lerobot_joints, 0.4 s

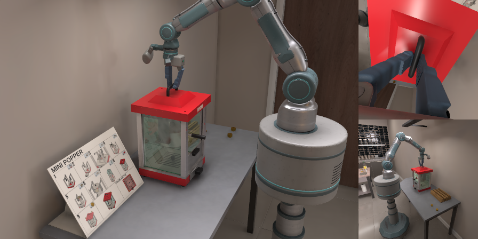R joints -16 27 96 0 57 92, 570 157 437, 0 -1 -100, 97 25 0, 13. Torso joints 310. Base. Camera -487 1380 959, 59 -71 -39, -77 -64 0
{"j1.pos": -16.3, "j2.pos": 27.3, "j3.pos": 95.7, "j4.pos": -0.5, "j5.pos": 56.7, "j6.pos": 92.0, "grip.pos": 14, "t1.pos": 309.9, "forward.pos": 0.0, "left.pos": 0.0, "turn_left.pos": 0.0}

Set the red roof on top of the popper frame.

{"j1.pos": -16.3, "j2.pos": 27.3, "j3.pos": 95.8, "j4.pos": -0.2, "j5.pos": 56.6, "j6.pos": 91.8, "grip.pos": 0, "t1.pos": 310.1, "forward.pos": 0.0, "left.pos": 0.1, "turn_left.pos": 0.0}
